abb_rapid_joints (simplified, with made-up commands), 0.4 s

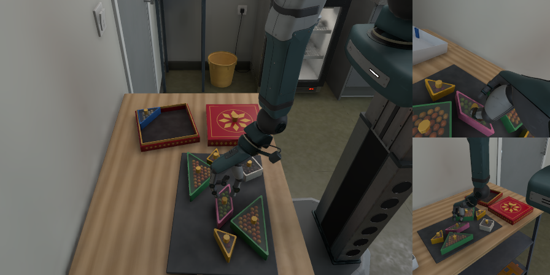R joints -22 67 115 -43 29, 507 209 916, 2 32 -95, 100 -2 1, 15, tips 15 26 124, 15 68 125, 6 43 74. Torso joints 880. Base. Camera 604 692 1564, -6 -74 -67, -100 7 2
MoveAbsJ [-21.6,66.9,114.6,-43.0,29.1], v10, fine, tool0;
g_MoveTo 14.5;
Set_thumb [14.7,26.1,124.2];
Set_index [15.2,67.9,125.4];
Set_middle [6.1,43.4,74.2];
Set_torso [880.4];
Set_base [0.0,0.0,0.0];

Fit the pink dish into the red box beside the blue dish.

MoveAbsJ [-21.6,69.4,112.8,-43.6,29.2], v40, fine, tool0;
g_MoveTo 12.2;
Set_thumb [14.7,28.7,124.2];
Set_index [15.1,64.7,125.3];
Set_middle [5.8,43.4,73.6];
Set_base [-0.1,0.0,0.0];
